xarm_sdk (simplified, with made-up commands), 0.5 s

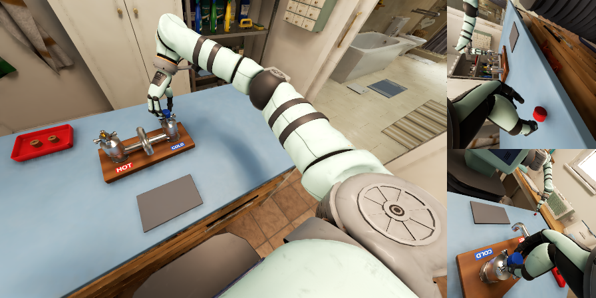R 558 -90 147, 0 0 -100, -50 87 0, 19, tips 14 22 105, 20 54 105, 5 54 104. L 287 414 54, 44 21 -87, -44 90 -1, 26, tips 13 -12 105, 13 -65 105, 5 -37 63. Base. Camera 146 -40 467, 50 -36 -79, -49 -87 8
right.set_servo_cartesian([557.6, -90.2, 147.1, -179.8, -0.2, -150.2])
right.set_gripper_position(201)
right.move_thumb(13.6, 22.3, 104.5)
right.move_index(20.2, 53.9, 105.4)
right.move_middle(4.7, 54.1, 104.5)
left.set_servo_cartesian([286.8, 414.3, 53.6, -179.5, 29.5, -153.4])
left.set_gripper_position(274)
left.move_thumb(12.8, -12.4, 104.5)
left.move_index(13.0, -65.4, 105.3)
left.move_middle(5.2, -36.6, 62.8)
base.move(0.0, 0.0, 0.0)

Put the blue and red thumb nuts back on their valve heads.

right.set_servo_cartesian([558.1, -89.6, 147.1, -179.8, -0.1, -150.2])
right.set_gripper_position(44)
right.move_thumb(14.8, 38.2, 100.2)
right.move_index(19.0, 46.6, 103.3)
right.move_middle(4.6, 49.0, 102.6)
left.set_servo_cartesian([292.2, 418.6, 27.2, -180.5, 43.2, -153.8])
left.set_gripper_position(270)
left.move_thumb(12.8, -12.7, 104.5)
left.move_index(13.0, -65.2, 105.3)
left.move_middle(4.4, -36.6, 62.3)
base.move(0.0, -0.1, 0.0)
